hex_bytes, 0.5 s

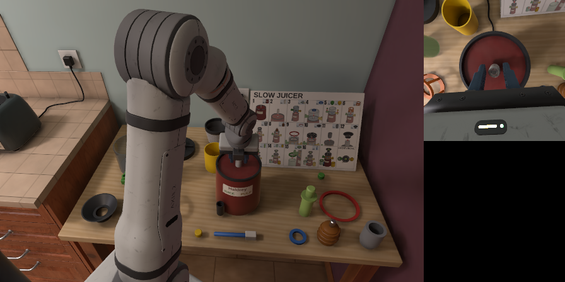R 62 618 646, 4 94 34, 99 -1 -11, 33. Base. Camera 816, -2 64 77, 100 4 0

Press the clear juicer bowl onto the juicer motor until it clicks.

8A6802674800800800B44800800800
